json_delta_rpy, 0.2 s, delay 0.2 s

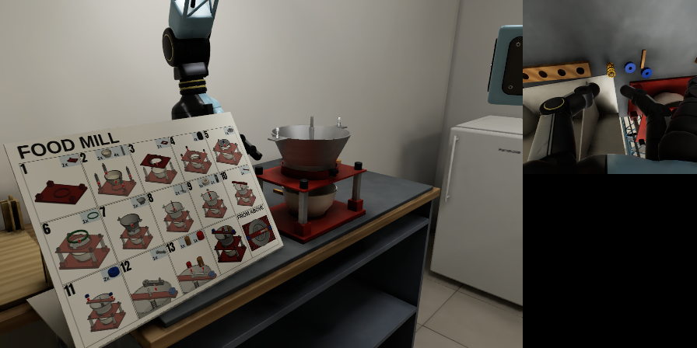R 714 30 135, -15 0 -99, -40 -91 6, 36, tips 0 -30 176, 30 125 156, 0 29 178, -30 125 157. Base. Camera 175 722 393, 47 -83 -29, -87 -50 0

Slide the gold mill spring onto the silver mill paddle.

{"arm": {"position": {"x": -0.1, "y": 0.4, "z": -9.5}, "grip": 0.24}}
